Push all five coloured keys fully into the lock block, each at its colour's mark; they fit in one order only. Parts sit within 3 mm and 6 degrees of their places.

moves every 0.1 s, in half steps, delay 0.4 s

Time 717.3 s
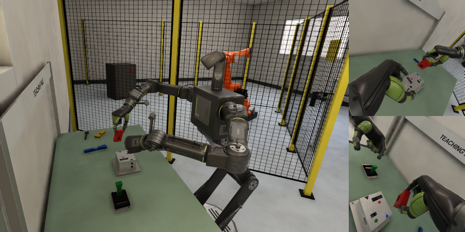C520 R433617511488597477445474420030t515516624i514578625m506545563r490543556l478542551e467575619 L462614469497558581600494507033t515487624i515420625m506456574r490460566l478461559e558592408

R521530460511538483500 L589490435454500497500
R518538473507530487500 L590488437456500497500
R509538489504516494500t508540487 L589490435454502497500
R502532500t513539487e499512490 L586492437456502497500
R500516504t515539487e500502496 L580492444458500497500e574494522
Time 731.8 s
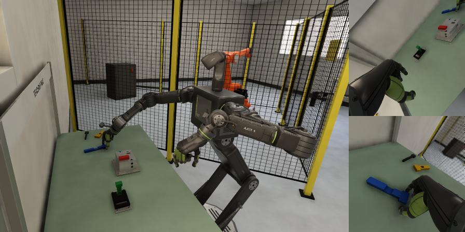C520 R396665556479597485442500581028t515516624i515575626m506543574r490540566l479539560e463597603 L516611425500600500599500511033t515487624i515420625m506456574r490460566l478461559e613577412

Rt500501500i500498500
Rt501514497i502485495m500500499r500500499l500500499
Rt503529491i505471488m500500497r500500497l500500497
Rt504541483i507462480l501500497
Ri504463481m500500497r500500497
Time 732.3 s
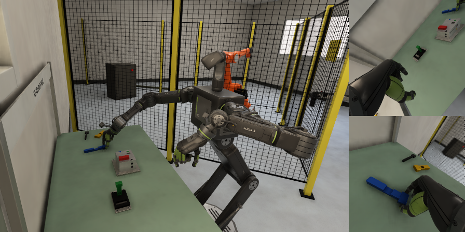C520 R396665556479597485442500581020t515521625i515568626m506543574r490540566l479539560e463597603 L516611425500600500599500511033t515487624i515420625m506456574r490460566l478461559e613577412

Rt507538484i498463480m500500497r500500497l501501497
R502494502t511538485m500500497
R500476502t511538484i505463481m500500497r500500497
R500452502m500500497r500500497l500500498
R500430502e497466512
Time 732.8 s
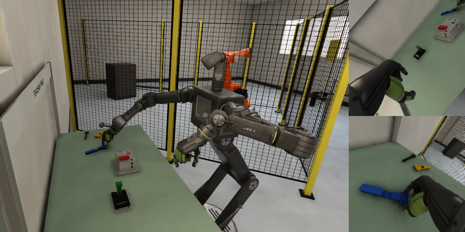C520 R396665556479597485442500581015t510524624i517565625m506543571r490540563l479539557e463597603 L516611425500600500599500511033t515487624i515420625m506456574r490460566l478461559e613577412

R500418502m500500497r500501497l500500498e495460508
R502428500e496468506
R502450500e498478504
R500474502m500501498r499501499l500501499
hold
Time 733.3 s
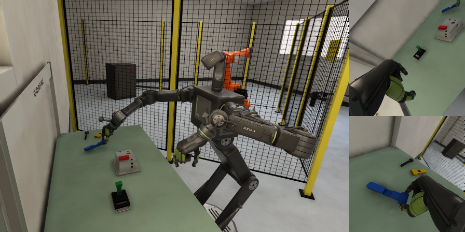C520 R396654556479597485442500581016t515523624i516565625m506543566r490540559l479540553e463592605 L516611425500600500599500511033t515487624i515420625m506456574r490460566l478461559e613577412

hold
Rm500501499r500501499l500501499
hold
R506498502500490500500
R510500501500480500500
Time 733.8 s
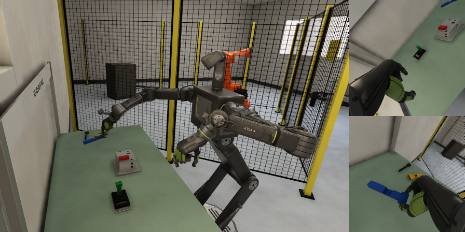C520 R396645556479597485442500581017t516523624i516565625m506544563r490541557l478541552e463587606 L516611425500600500599500511033t515487624i515420625m506456574r490460566l478461559e613577412

R514500503498468502500
R516500503498458500500
R518500503500452500500
R520500500500450500500
R522502498500450500500e522492549
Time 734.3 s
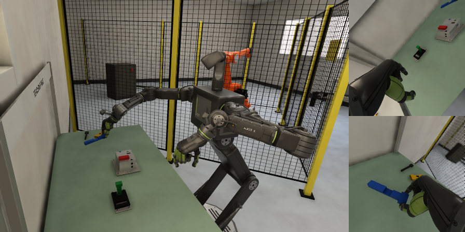C520 R397645556481597483433500575017t517523624i516565625m506545562r490542556l478542551e463587608 L516611425500600500599500511033t515487624i515420625m506456574r490460566l478461559e613577412

R522500498498450500500e519490541
R520500500498450500500
R520500500500448500500
R520502500500448500500
R520502498500450500500
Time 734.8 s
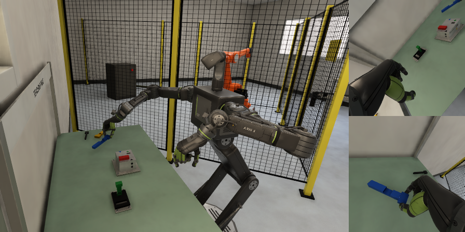C520 R403646555491597476407500537017t517523624i516565625m506545562r490542556l478542551e468586622 L516611425500600500599500511033t515487624i515420625m506456574r490460566l478461559e613577412

R522502498500450498500
R522502498500450498500
R520504496498452500500
R519508493498460502500
R519516487500474500500e496498494
